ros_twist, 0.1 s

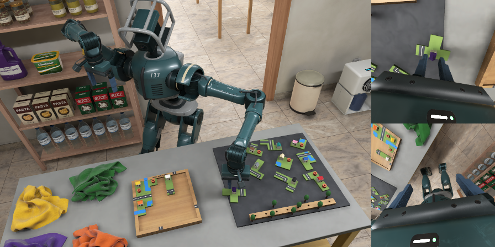R 350 -42 405, 0 0 -100, 0 -100 0, 110. L 354 577 66, 0 0 -100, 39 -92 0, 28. Base. Camera 1008 798 1090, -60 -40 -69, -49 87 -8

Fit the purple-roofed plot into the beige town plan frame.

right_twist: {linear: {x: 0.000, y: 0.000, z: 0.000}, angular: {x: 0.00, y: 0.00, z: 0.00}}
right_gripper: {position: 0.110}
left_twist: {linear: {x: -0.001, y: 0.003, z: -0.001}, angular: {x: 0.00, y: 0.00, z: 0.00}}
left_gripper: {position: 0.028}
cmd_vel: {linear: {x: 0.000, y: 0.000}, angular: {z: 0.00}}
